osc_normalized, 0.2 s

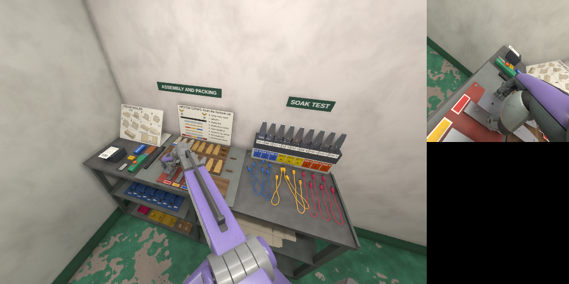R 691 -98 888, 5 0 -100, 86 50 5, 37, tips 15 21 122, 23 73 123, 6 73 123, -8 28 64, -17 30 57. Base. Camera 20 114 1616, 59 -52 -62, -66 -75 0

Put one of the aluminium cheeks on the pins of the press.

[-0.049, 0.014, -0.068, 0.000, 0.000, 0.000, 0.52, 0.000, 0.000, 0.000, 0.000, 0.000, 0.000, 0.000, 0.000, 0.000, 0.000, 0.000, 0.000, 0.000, 0.000, 0.000, 0.000, 0.000, 0.000]
